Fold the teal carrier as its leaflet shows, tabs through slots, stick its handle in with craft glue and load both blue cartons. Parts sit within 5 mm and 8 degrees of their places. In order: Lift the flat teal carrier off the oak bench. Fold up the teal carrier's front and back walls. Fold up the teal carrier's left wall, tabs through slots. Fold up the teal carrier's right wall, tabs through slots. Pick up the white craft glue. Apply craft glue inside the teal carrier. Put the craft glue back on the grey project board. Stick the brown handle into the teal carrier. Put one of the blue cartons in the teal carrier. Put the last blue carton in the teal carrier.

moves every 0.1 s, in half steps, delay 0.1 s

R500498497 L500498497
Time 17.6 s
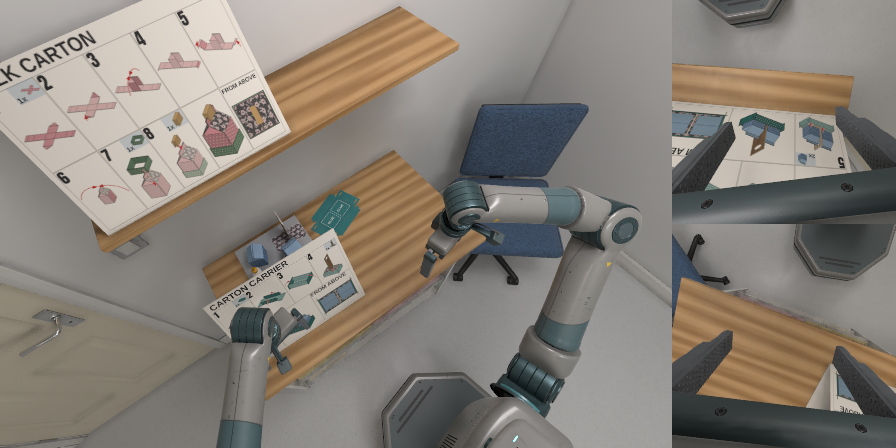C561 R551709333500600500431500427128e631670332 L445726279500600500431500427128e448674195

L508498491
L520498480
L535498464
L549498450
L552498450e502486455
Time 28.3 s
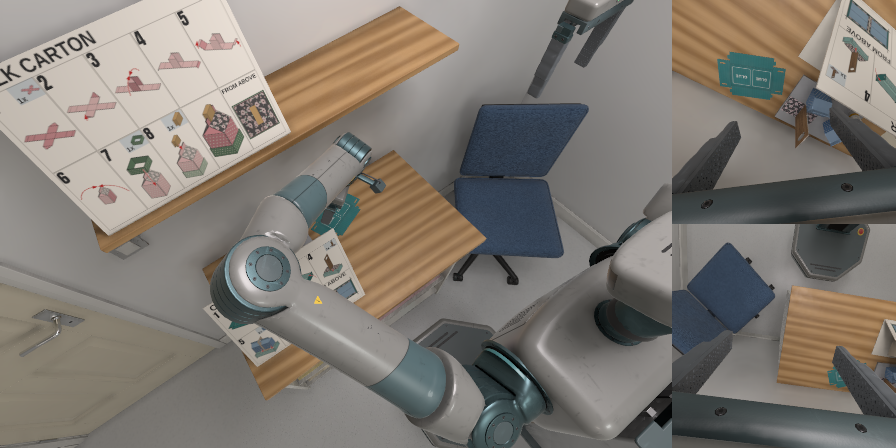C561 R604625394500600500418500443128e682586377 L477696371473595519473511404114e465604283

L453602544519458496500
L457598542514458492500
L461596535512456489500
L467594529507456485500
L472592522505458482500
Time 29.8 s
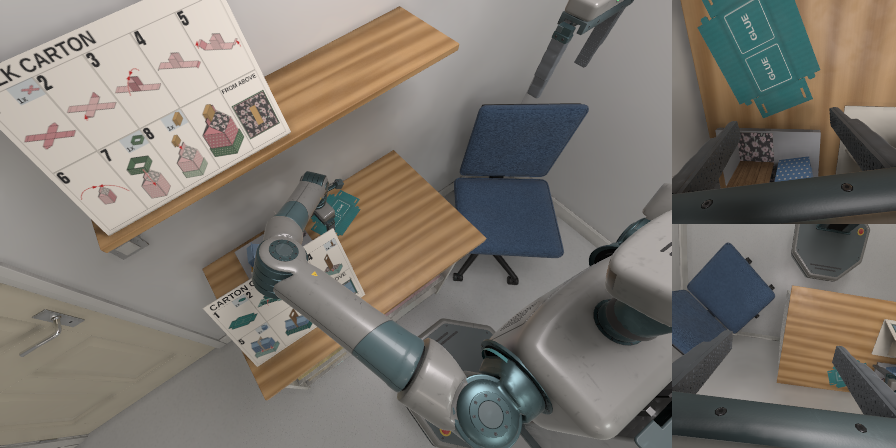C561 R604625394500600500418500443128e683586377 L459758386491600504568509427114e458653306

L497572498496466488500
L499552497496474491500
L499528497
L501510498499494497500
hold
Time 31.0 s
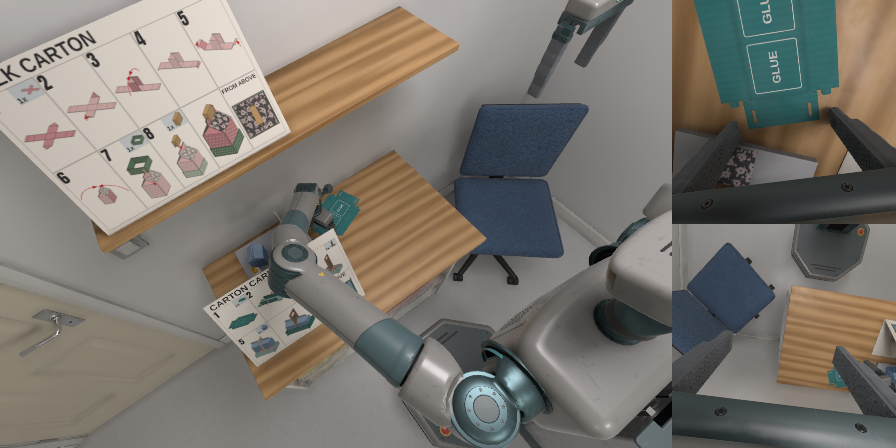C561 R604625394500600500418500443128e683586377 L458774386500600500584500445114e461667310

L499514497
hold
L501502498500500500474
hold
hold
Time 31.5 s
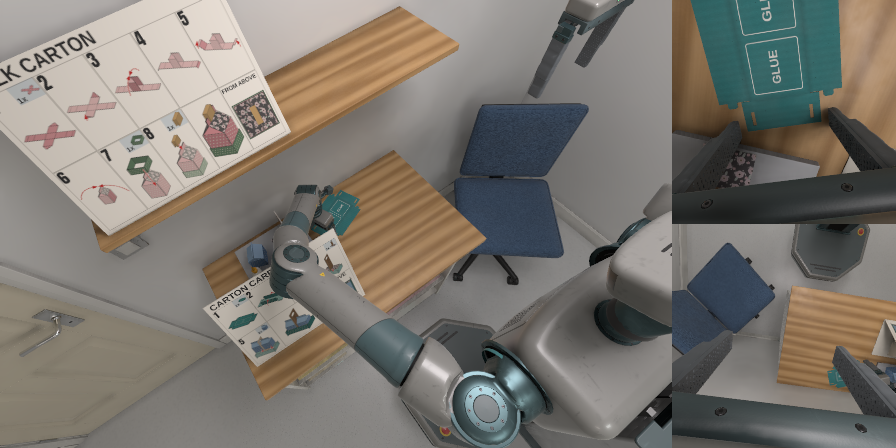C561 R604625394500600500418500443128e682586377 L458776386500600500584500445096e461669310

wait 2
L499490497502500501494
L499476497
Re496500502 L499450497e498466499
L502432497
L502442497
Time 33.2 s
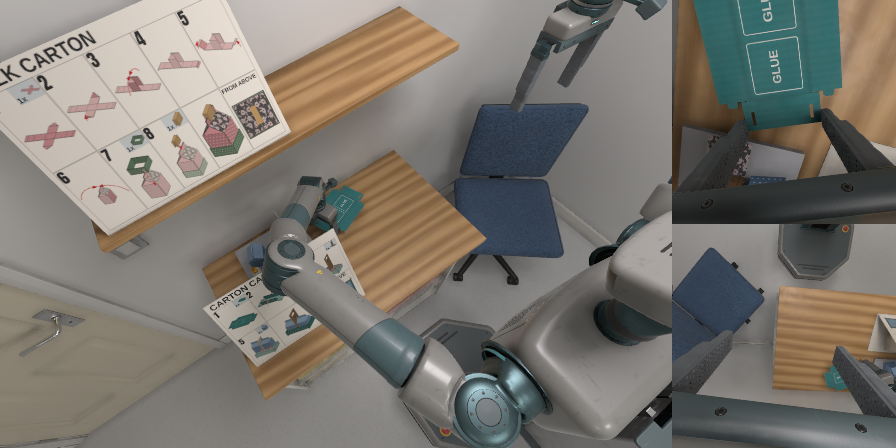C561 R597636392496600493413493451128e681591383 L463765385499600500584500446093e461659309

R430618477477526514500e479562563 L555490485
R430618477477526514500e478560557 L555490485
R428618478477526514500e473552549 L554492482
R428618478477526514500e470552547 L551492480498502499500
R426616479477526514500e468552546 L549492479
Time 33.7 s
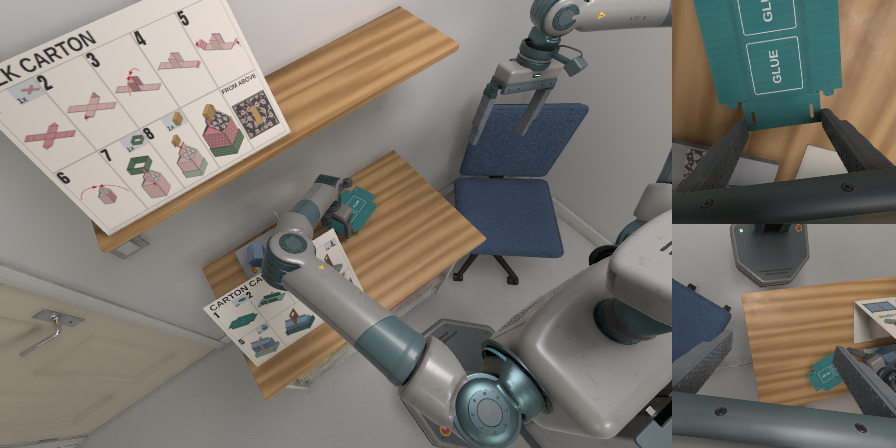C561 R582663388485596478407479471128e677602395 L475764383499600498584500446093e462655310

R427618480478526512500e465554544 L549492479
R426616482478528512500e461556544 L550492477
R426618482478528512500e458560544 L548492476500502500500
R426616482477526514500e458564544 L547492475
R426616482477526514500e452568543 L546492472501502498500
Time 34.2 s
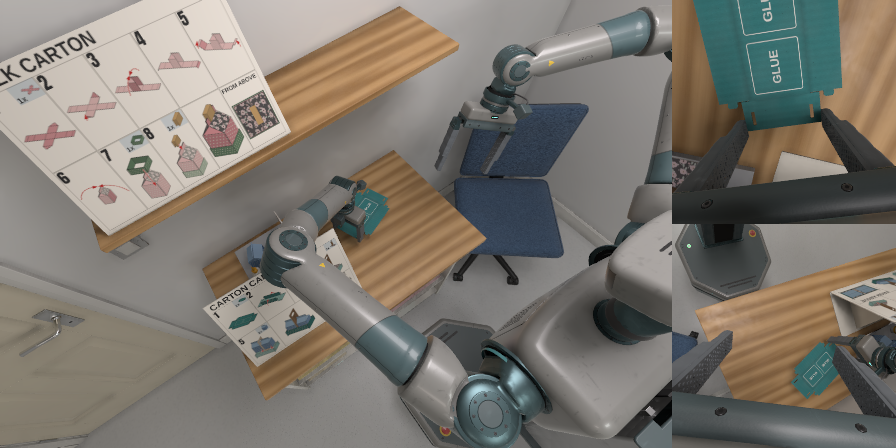C561 R566689385472590466405468495128e669614404 L486763379499600498583500445093e462651311

R428616483478526512500e450572542 L546494472
R426616482478528512500e447576540 L546492472501502498500
R426616482480528513500e443582537 L546492472
R425616483480528513500e444590536 L546492472
R427616485480528513500e444600533 L546492472501502498500
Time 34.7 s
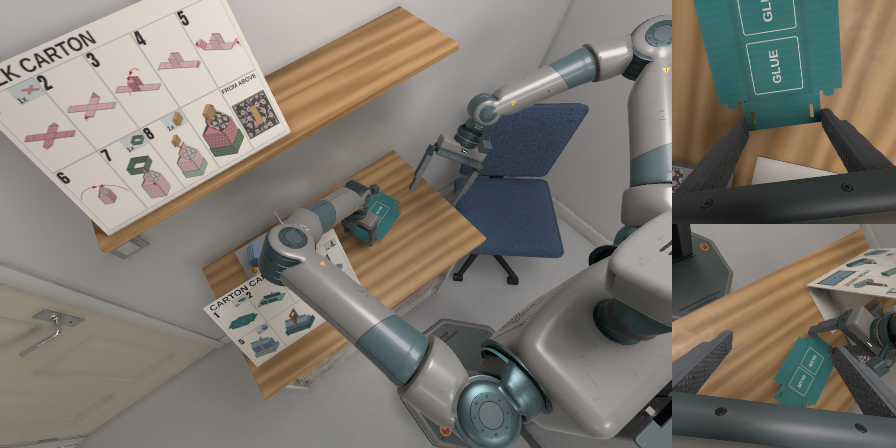C561 R550714381457580458410461519128e659628412 L496761373499600499582500443093e463648311

R424616485477528514500e441606529 L548492473
R424614482477528514500e445614524 L548492473501502498500
R425610481478528512500e446618518 L546494472501502498500
R435590480482524510500e453608511 L539494475
R448564481486518510500e464582505 L530494479
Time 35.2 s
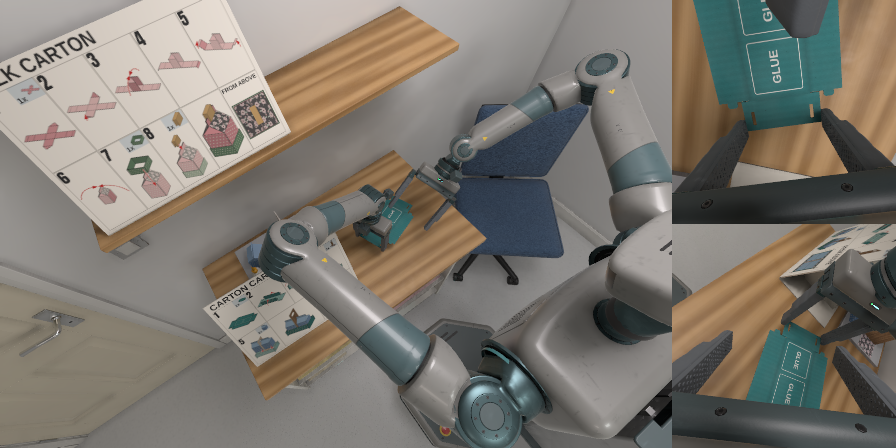C561 R534739377441568456420459544128e647651418 L506760368500600499582500442093e464645311

R468534487491512506500e477552502 L519496486
Re488526500 L510496492
hold
L501500498502500501500
hold
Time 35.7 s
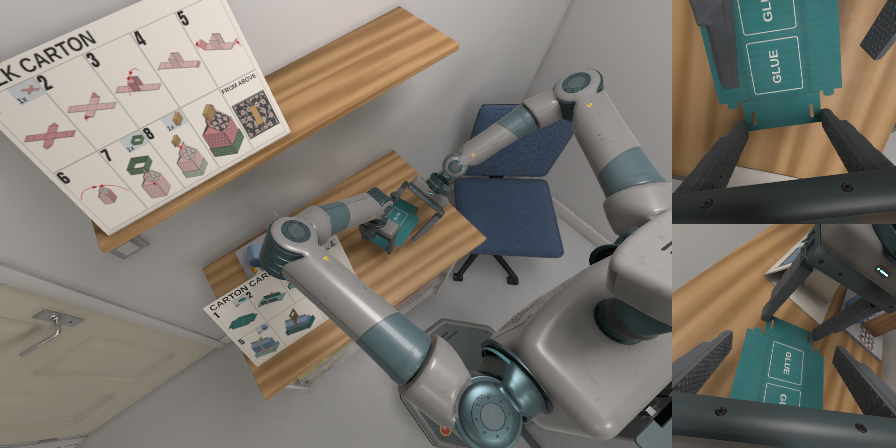C561 R527748375435562456426460553128e642661419 L510760366500600499582500442093e465644312

hold
hold
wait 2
R500496496
hold
hold
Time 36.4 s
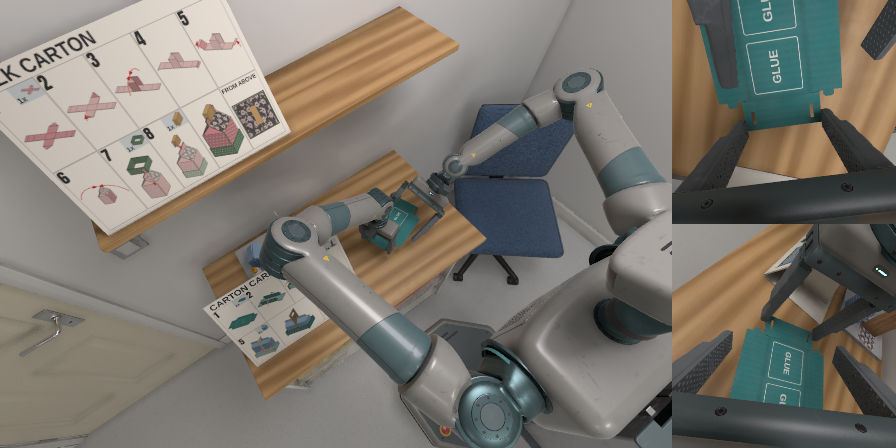C561 R527748375435562457426460553128e642661419 L510760366500600500582500442093e465644312

R500498496
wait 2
R492522505503500502500
R485548512504500505500
R478564517504500505500
R475562517504502505500
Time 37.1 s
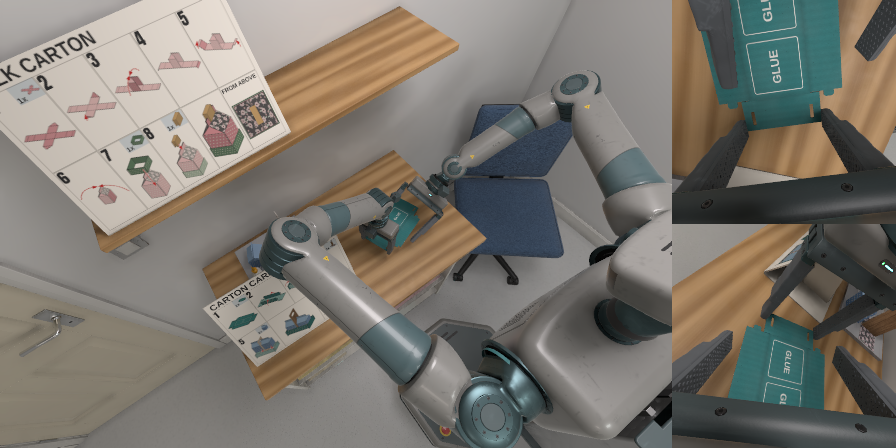C561 R526751376434562457426458553128e641664419 L510760366500600500582500442093e465644312

R474552514
R476542511
R483516508
R489492507500500500500
R494476506499500497500
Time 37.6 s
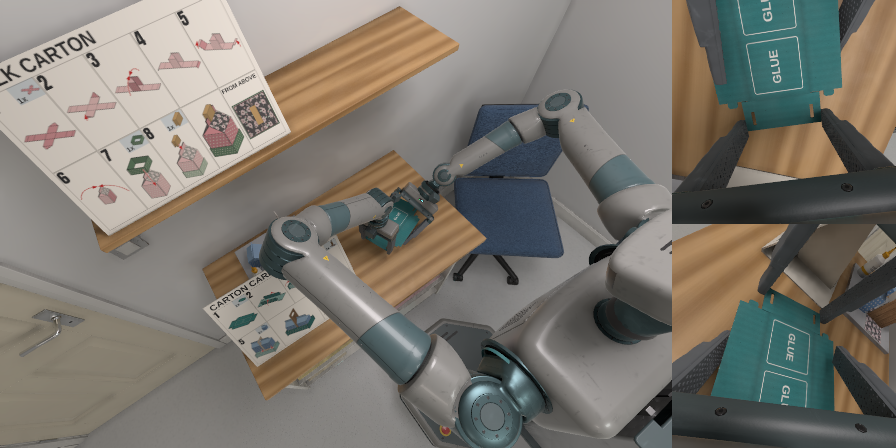C561 R521762379433561458427456552128e638676418 L510760366500600500582500442093e465644312

R495474504495500492500
R492478505491500487500
R490484505486500481500
R486492508483500475500
R485496509480500471500
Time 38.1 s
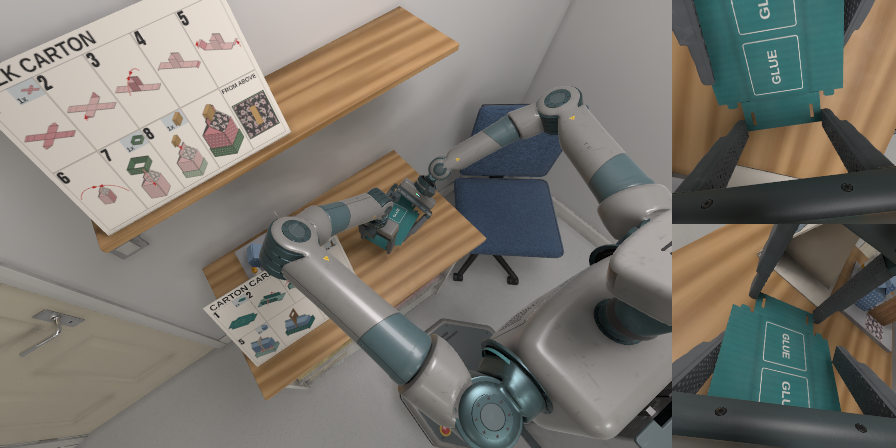C561 R520758381437564455424464554128e635672418 L509760366499600500582501443093e465643312

R485504509479502470500
R489508507475502468500
R494514501475502468500
R498508499483500478500
R501504498493500489500
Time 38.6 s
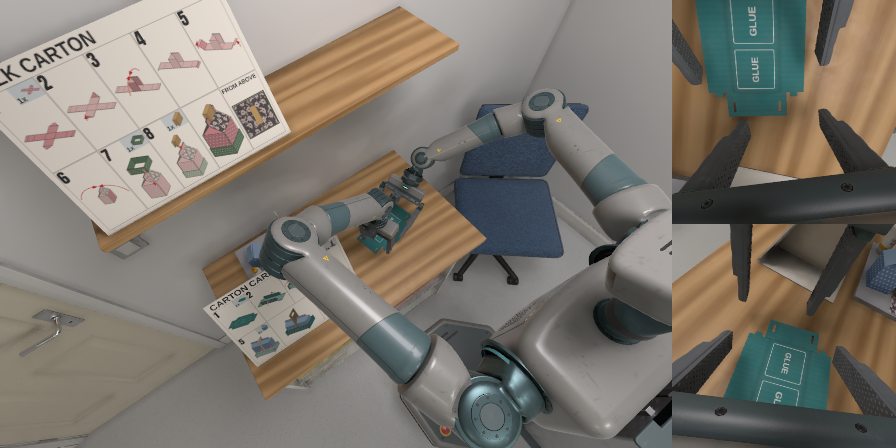C561 R517759383453568444419492558128e624672417 L510760366500600500582500442087e465644312

hold
hold
R522492514 L497500501500502500500
R542486534 L492504505500504500527
R570478558 L488506511500506500500
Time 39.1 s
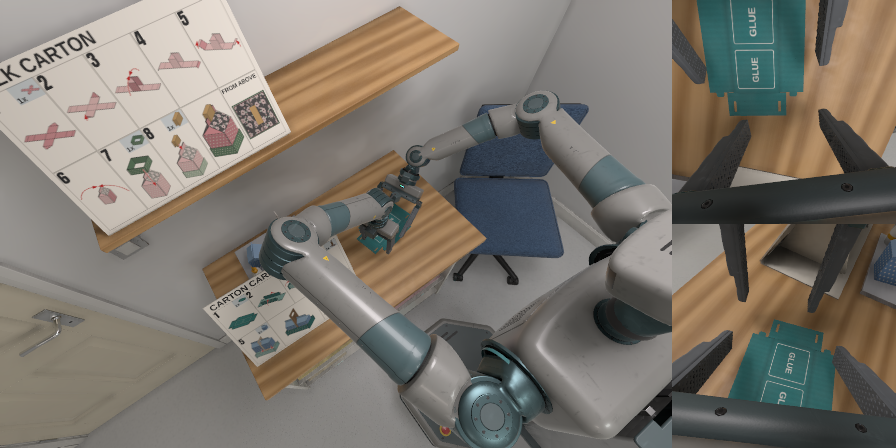C561 R518760383456568442419498558128e622673416 L510760366500600500581500442087e465644312

R589472573 L485508516500508500500
R601470583e583486510 L482510517500508500500
R604470587e581484506 L480512516500510500500
R604470587e576484503 L480514516500510500500
R604468587 L480518516502510501500
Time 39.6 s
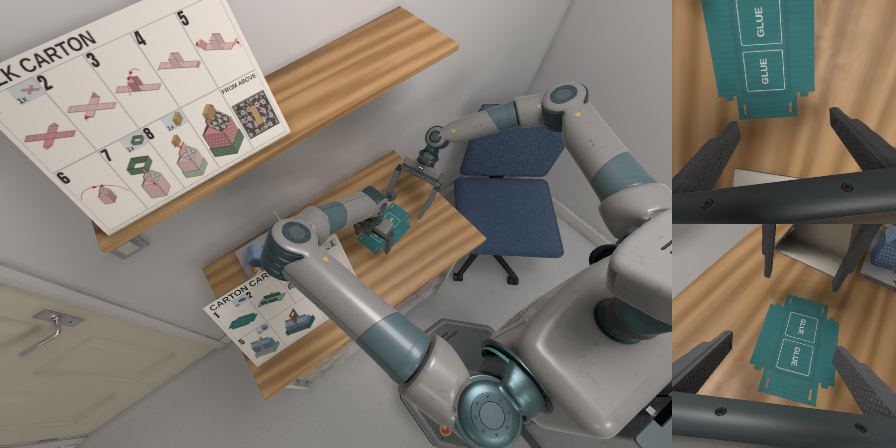C561 R536755399456568442419497559128e640669419 L506762369500600500578500437114e464646312

R605468585 L483526515502508501500
R601468583 L484530514502508501500
R585474568 L490532508500508500500
R562480551 L493528503
R535488527e504494500 L497518501
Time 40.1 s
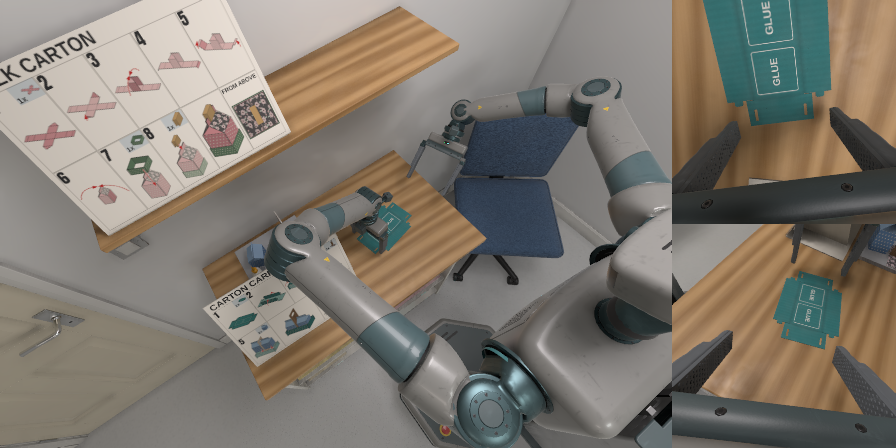C561 R558748418455568442419497559128e656667418 L502768373500600500573500432114e465652314

R515494510e494496501
hold
hold
hold
L499514497501502498500e495526497
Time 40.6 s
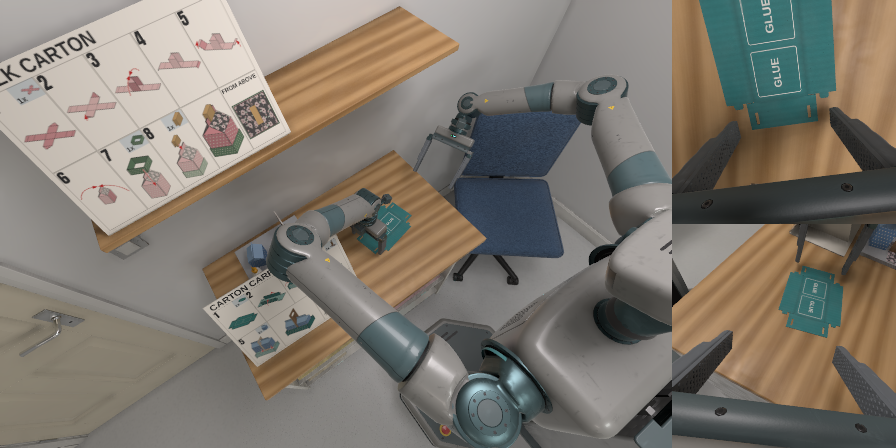C561 R562747422456568442419497558128e658666418 L502770373500600500573500431114e465654314

L498528496e489546491
L496538495e492554495
L497534498
L498520499
L499510497
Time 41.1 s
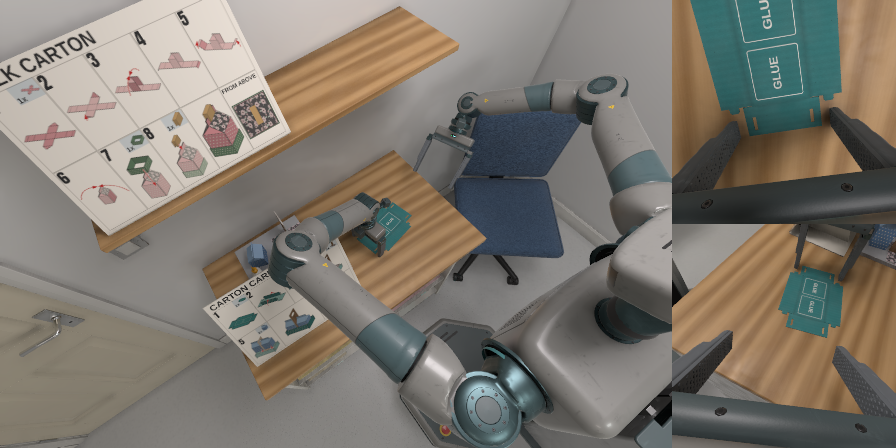C561 R562747422456568442419498558128e658666418 L502776373500600500572500431114e463660313

hold
L500506496500498500469
hold
hold
hold
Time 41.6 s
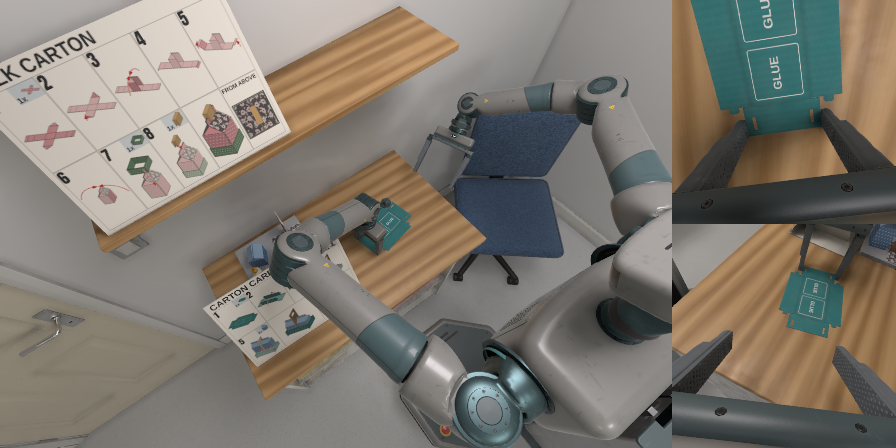C561 R562747421456568442419497558128e658666418 L502776373500600500573500431093e464661313

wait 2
L500496496
L500486496
L500468496
R497496493 L499450497
R486494474502500504500 L503440495500498500500
R471492453505500508500 L507442493500496500500
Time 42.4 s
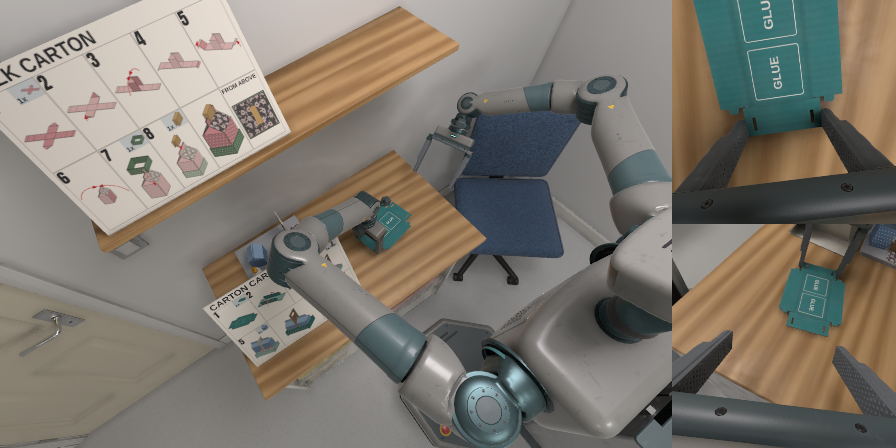C561 R562747422456568442419498558128e658666418 L502772373500600500573500431093e463658312

R450492426509500513500 L511452490500494500500
R434490406513500517500 L513464487500492500500
R425488391514500519500 L516474486500492500500
R422488387515500521500e485494502 L517480485500492500500e503494502
R422490387515500521500 L520484484500492500500e505488503
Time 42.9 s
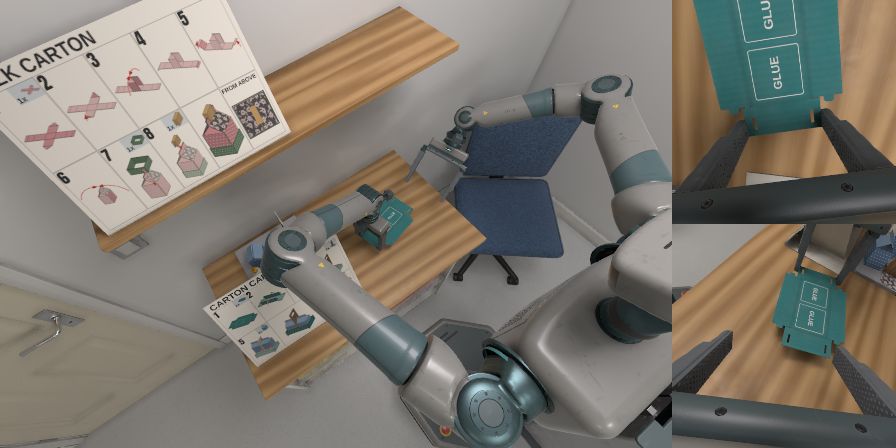C561 R552746406450568446420486558128e660665418 L504763372500600500576500435093e462652311

R421494389515500521500 L521488482500492500500e505488503
R420496390515500521500 L522488481501492498500
R420500395515500521500 L523492482499492497500
R431506414512500519500 L520494484
R445508437509498515500 L515494488500494500500
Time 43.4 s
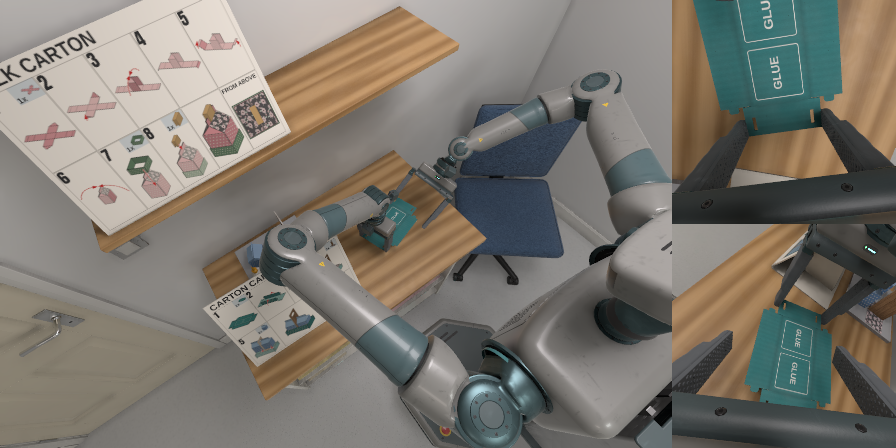C561 R534745383439565454423467555128e651662419 L508760368500600500580500439093e463649311

R469508464 L510496492
R487504483502500504500
hold
hold
hold
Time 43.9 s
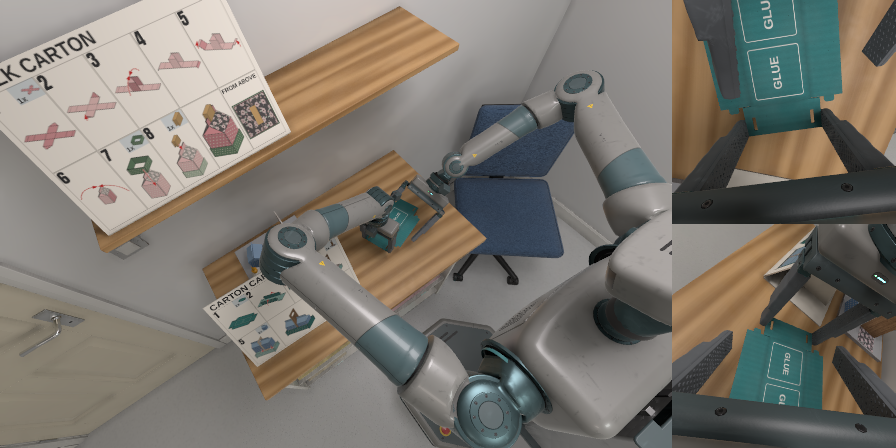C561 R527747375435562456426460553128e643662419 L510760367500600500581500441093e463648311

R491524506503500502500
R483548513504502505500
R478566517504502505500
R475564517504502505500
R476554516
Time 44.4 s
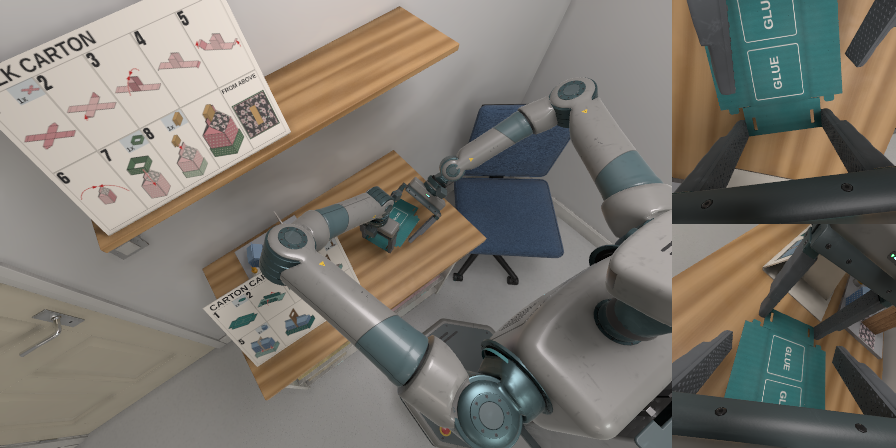C561 R525753377434562458427458553128e642669419 L510760367500600500581500442093e463648311

R478542512
R483516508
R490492505500500500500
R492478505499500497500
R495476504496500495500
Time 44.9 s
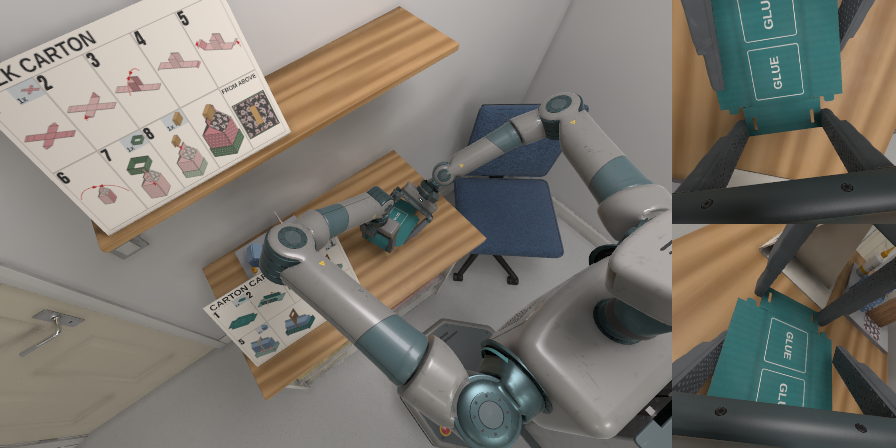C561 R520761380433561458427456553128e639677418 L510760367500600500581500442093e463648311

hold
R497490501
hold
hold
hold
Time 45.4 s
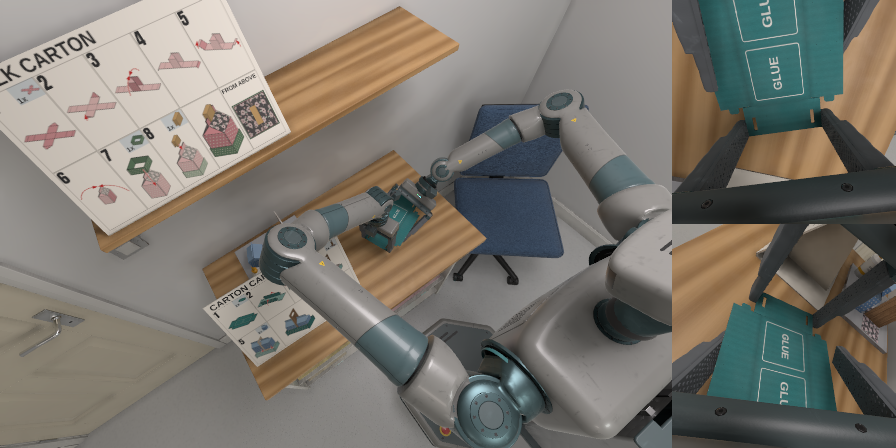C561 R520758380434562457426459554128e638675418 L510760367500600501582500443093e463648311

R508498495e497494501
R513496487e504496500
R508492472496496507500e518526497
R500490462491492514500e524562492
R495490471491492514500
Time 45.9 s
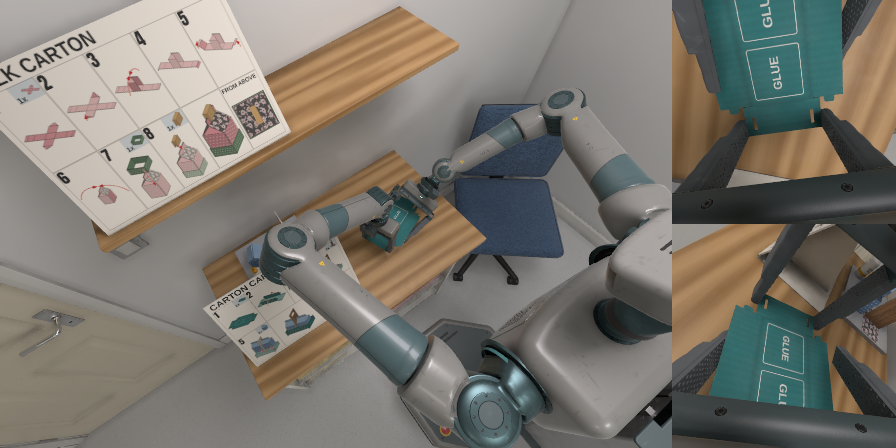C561 R521758379434561457426458553128e639675418 L510760367500600500581500441093e463648311

R494488484 L501498498
R493484496
R494478498
R493474500497500498500
R492476502494500494500
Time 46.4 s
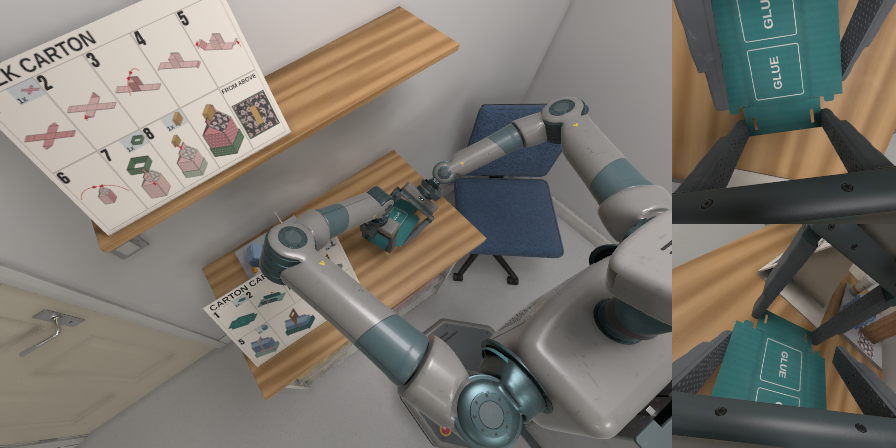C561 R520755375432556452427456552128e642681417 L510760367500600500581500442093e463648311

R488480504491502487500
R484486506487502483500
R482492510483502475500
R481496512481500474500
R485498509487500480500
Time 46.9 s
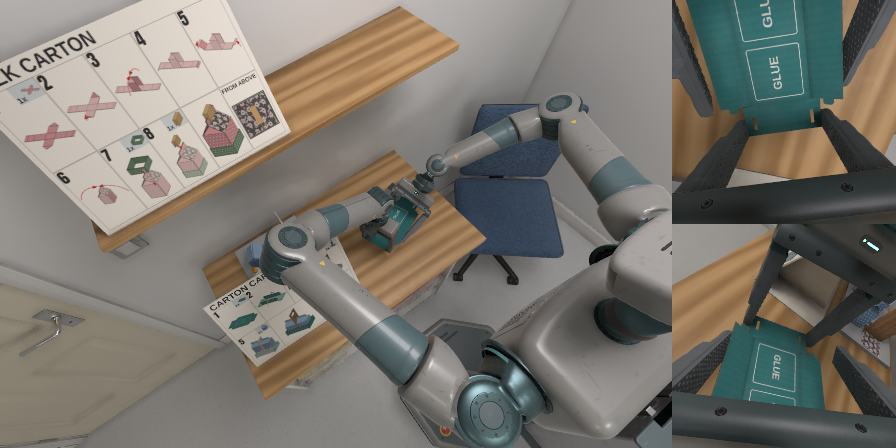C561 R518752376438558447423468555128e637677418 L510760367500600500581500442093e463648311

hold
R497498498
R499498497500502500500
hold
hold
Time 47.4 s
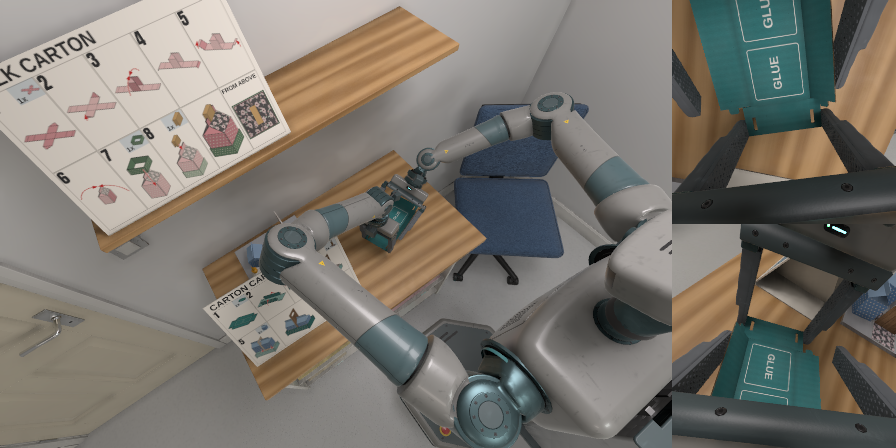C561 R516752378444560444420479557128e632676417 L510760367500600500581500442093e463648311

R507502497507502507500
R513506494515502514500
R521516497522502518500
R523524501524504518500
R520528513523504512500
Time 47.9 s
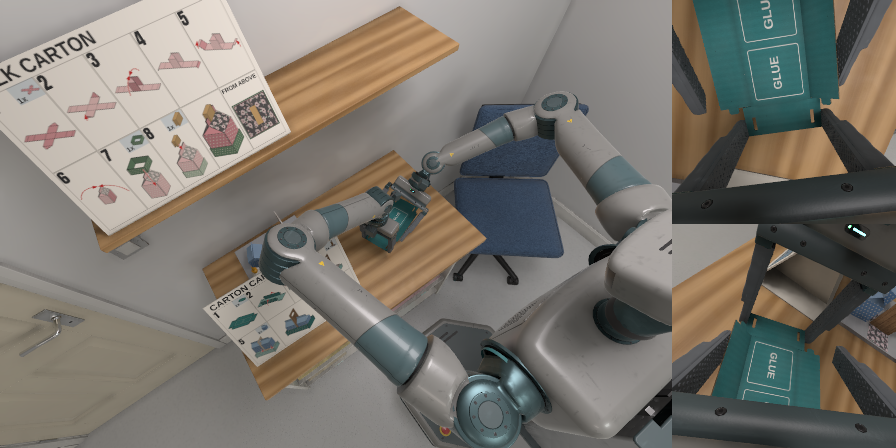C561 R517753377439560448423470556128e636676418 L510760367501600500581500442093e463648311

R515526521517504506500
R502510523506502494500
R492496516494500484500e469484500
R486492510484500476500
R486498508480500471500
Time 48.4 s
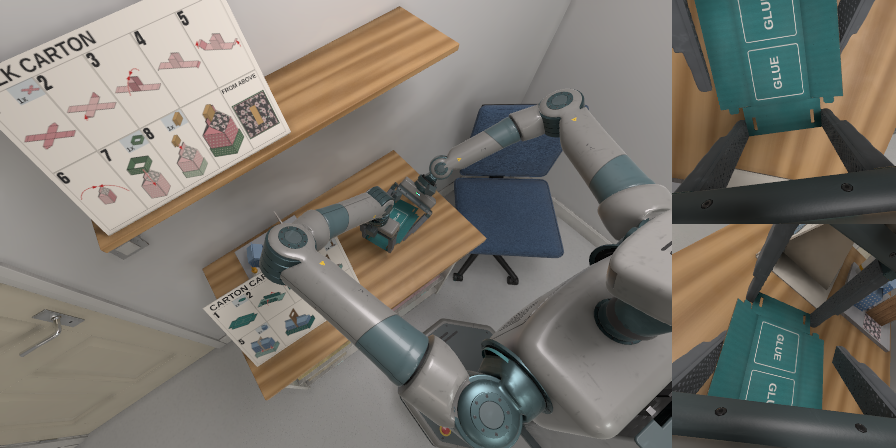C561 R520757381437563455425464555128e637674418 L510760367500600500581500442093e463648311

R487504506477500469500
R490508505478500467500
R494512501476500466500
R499516497475500465500
R504520493473500464500
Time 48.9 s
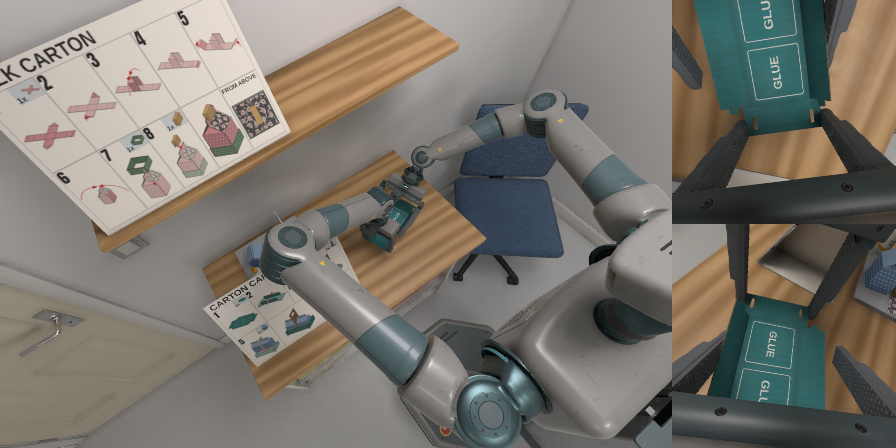C561 R517758383453568444419492558128e625673417 L510760367500600500581500442093e463648311

R505520492474500462500
R509520489474500462500
R512518489478502467500
R514512490
R511504490499500497500
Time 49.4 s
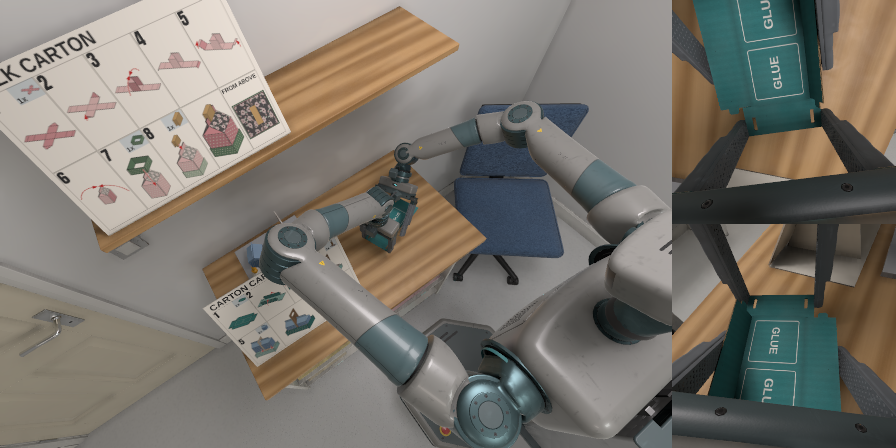C561 R518763382471566430422526557128e612678413 L510760367500600500581500442093e463648311

R507496493508500510500e517490506
R505492496513500517500e524486511
R504490498515500521500
R504492498517500522500
R504492498519500526500
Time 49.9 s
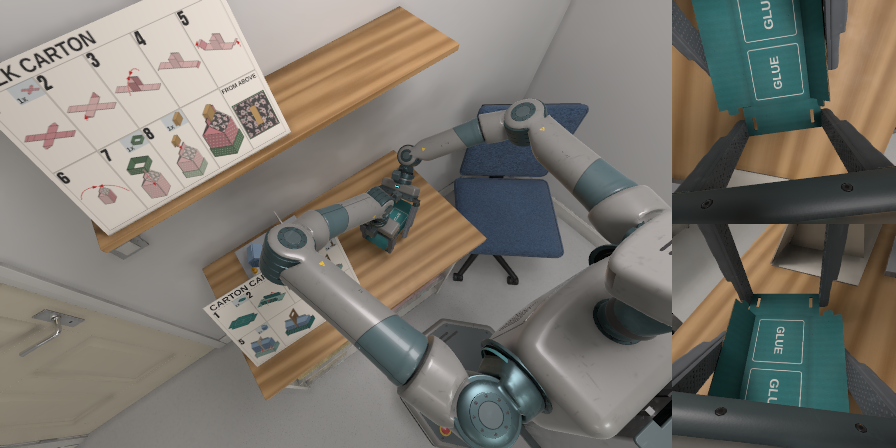C561 R520763381468567433421520558128e616676414 L511760367501600500581500441093e463648311

R505492496519500526490
R505488496513498520490
R504486493508498510467
R503484495
R502486494500500500490
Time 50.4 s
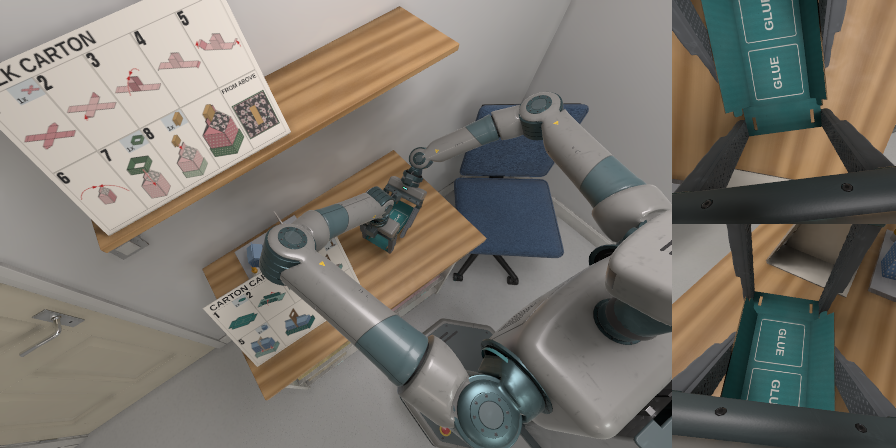C561 R520761381457568441419500559090e625674416 L511760367501600500581499441093e463648311

R499488497500500500490
R501492498500500500490
R501494498
R501496498500500500495
hold
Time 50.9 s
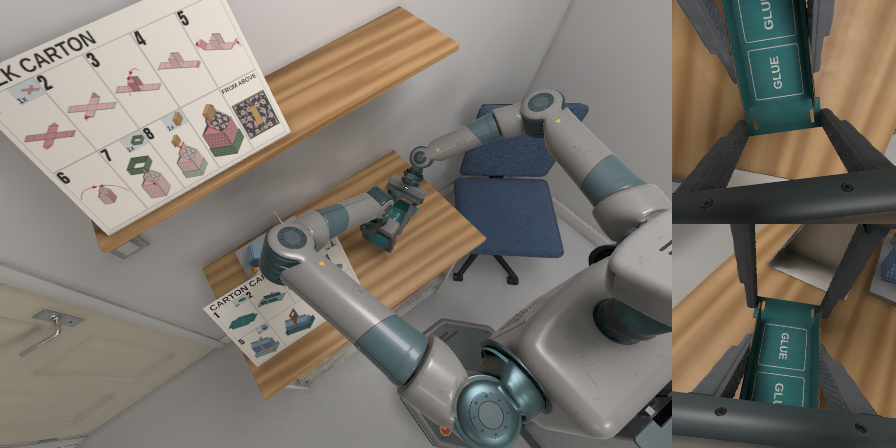C561 R520759380457569441419500559073e625673417 L510759367500600501581500442093e463648311

hold
L500500496500500500510
L502500497500500500506
hold
L501498498
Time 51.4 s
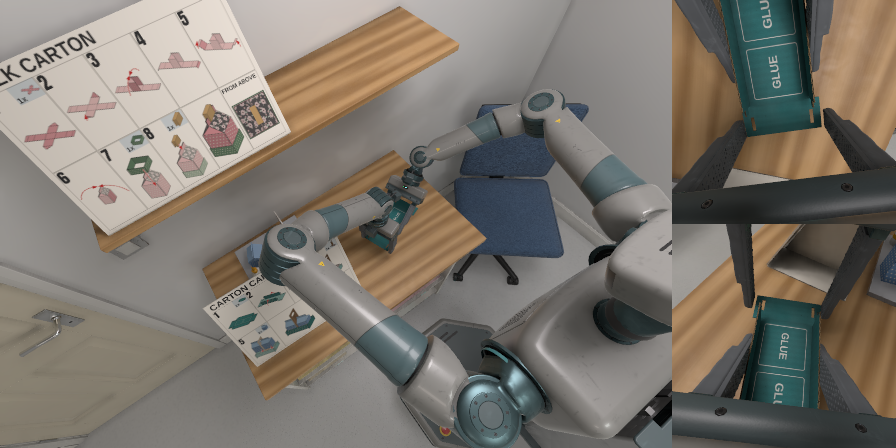C561 R520759380457568441419500559073e625673417 L510760367501600500581500442099e463648311

L498498496
L495500492
L495500490500500500493
L496500491
R501498498500500500500
hold
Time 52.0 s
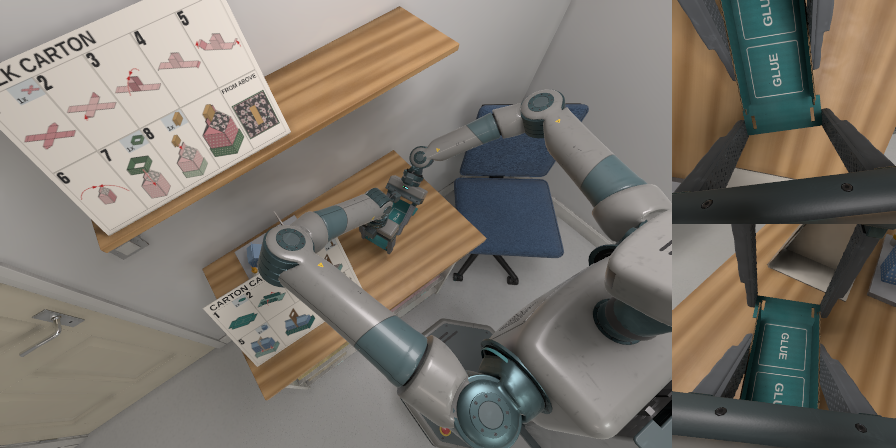C561 R520759380457568441419500559073e625673417 L510760366501600501581500442094e462648310

L500496496
L499488497500500500500
L501480498503500499500
L503474502504500498500
L507472507504500498500
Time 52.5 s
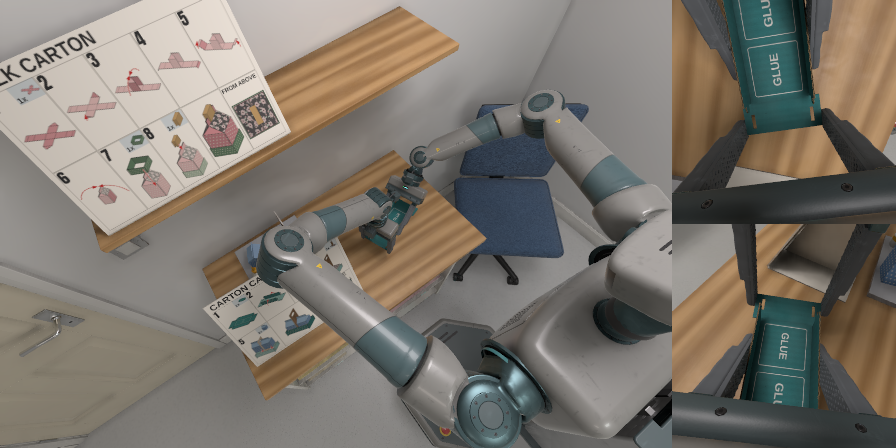C561 R520759380457568441419500559073e625673417 L510758366501600501581500442094e462648309

L510472511505502496500
L514474516
L515480517505500496500
L517484518505500496500
L515488517507500497500
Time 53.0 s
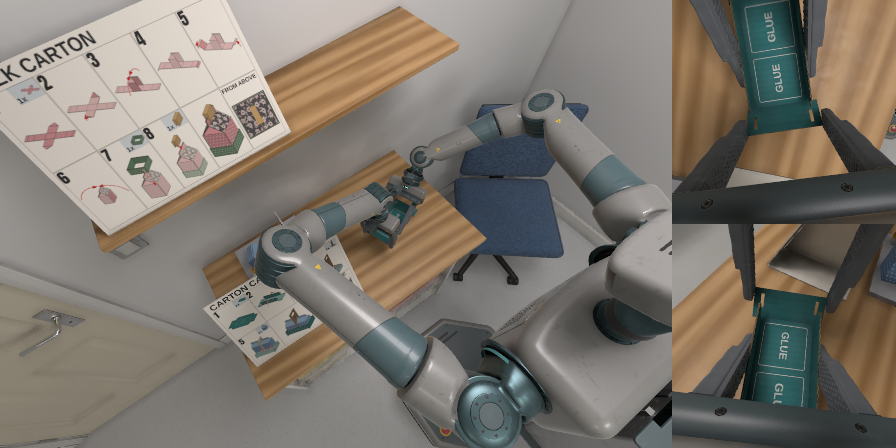C561 R521759380457569441419500559073e625673417 L512753369504600504581500441094e461645308

L515492517
L514494516504500498500
L512498515504500498490e510502514
L510500511e510504514
L509500508
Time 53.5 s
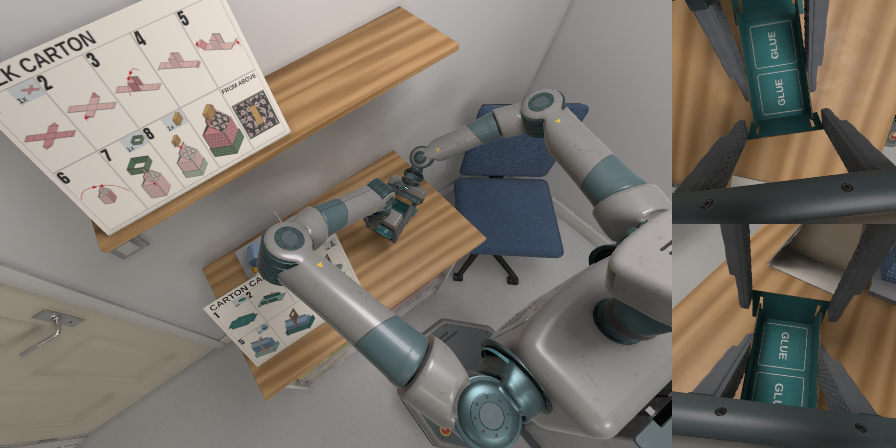C561 R521759381457569441419500559073e625673417 L515752373505600507581500441093e463645310

L507500507
L507500504
hold
L503502502500500500510
L503502499500500500509
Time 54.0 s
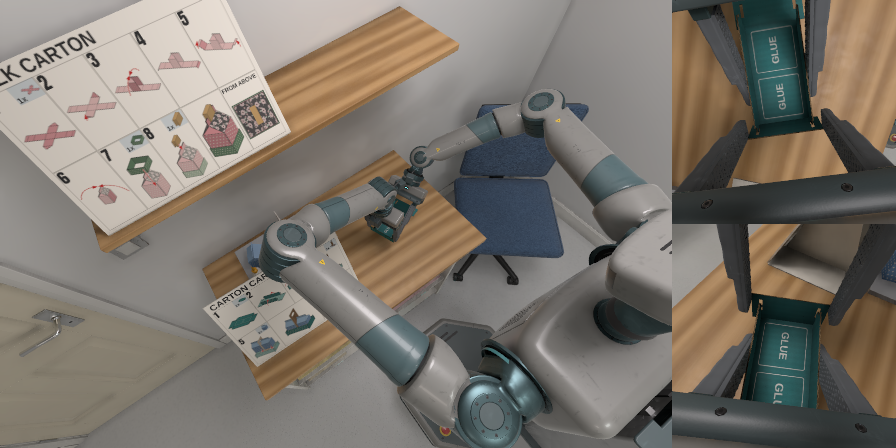C561 R521759381457569442419500559073e625672417 L516752374505600507581500441094e464645311

hold
hold
L499506494
L495522490
L493534489
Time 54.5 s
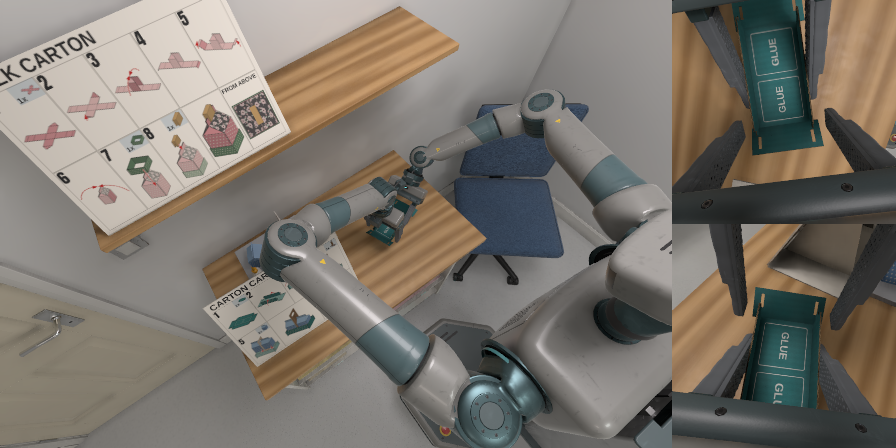C561 R520759380457568441419500559073e625673417 L516753374505600507581500441102e464645312

L493536489
L495526492
L499514494
hold
hold
